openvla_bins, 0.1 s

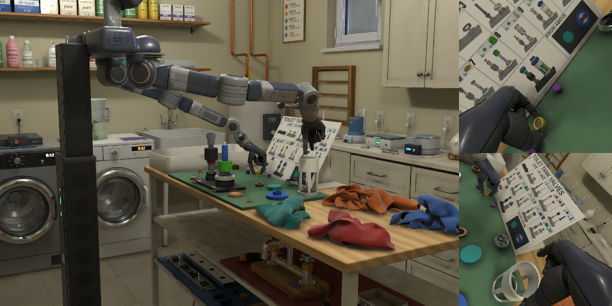R 295 -14 1897, 0 99 15, 38 -14 91, 64, tips 15 -7 124, 15 100 125, 6 43 74, -10 40 66, -21 39 60. L 128 83 2300, 0 99 15, -99 2 -12, 9, tips 15 -29 125, 15 -62 126, 6 -44 68, -10 -40 60, -21 -40 55. Base. Camera 451, 0 -99 -15

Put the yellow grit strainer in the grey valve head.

128 128 128 128 128 128 169 128 128 128 128 128 128 128 128 128 128 128 128 128 128 128 126 115 124 128 128 128 0 128 128 128 128 128 128 128 128 127 128 128 127 128 127 127 128 128 128
